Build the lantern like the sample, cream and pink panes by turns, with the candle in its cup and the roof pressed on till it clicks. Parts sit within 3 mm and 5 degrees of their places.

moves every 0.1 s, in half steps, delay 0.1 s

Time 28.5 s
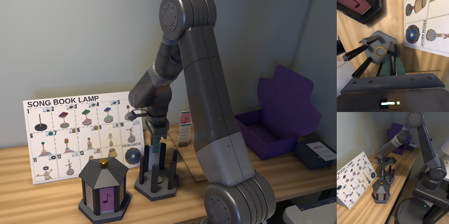C531 R503677477501600500467500595016e515542426

R502456500
R507466508
R518474523
R531480544
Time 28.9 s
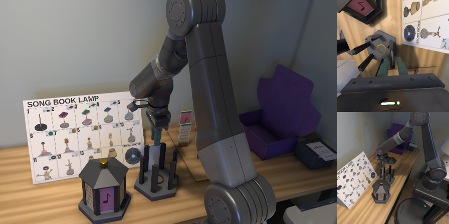C531 R504669478501600500467500595024e518538422

R546486565502500502500
R557492578
R562496586
R562496590
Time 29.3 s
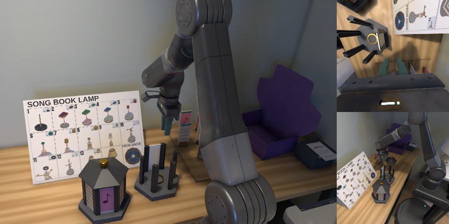C531 R514666492500600501467499595024e524540428

R562498588502502500500
R555498576
R544500559
R533498546
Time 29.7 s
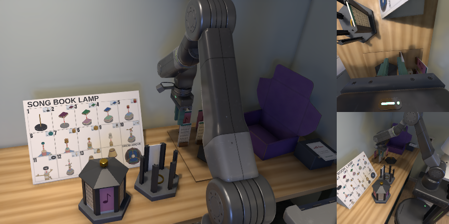C531 R526666510499600501468499595024e530546438

R528498536
R531498544502500500500
R542500559
R553500575
